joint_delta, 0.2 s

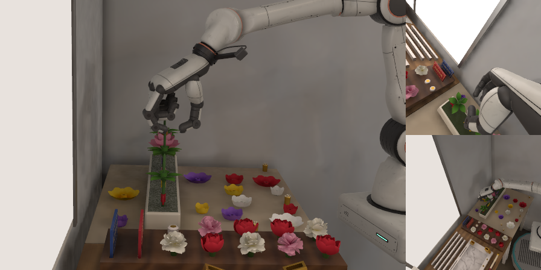R joints 13 8 97 7 46 -42, 679 -80 233, 2 0 -100, 99 10 2, 14, tips 24 42 155, 25 92 157, 9 62 105, -14 57 94, -31 55 84. Torso joints 430. Base. Camera 1030 1157 553, -32 -92 -24, -95 31 5

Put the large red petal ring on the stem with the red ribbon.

R500501497496506501499t500500500i500500500m500500500r500500500l501500499 B500500500
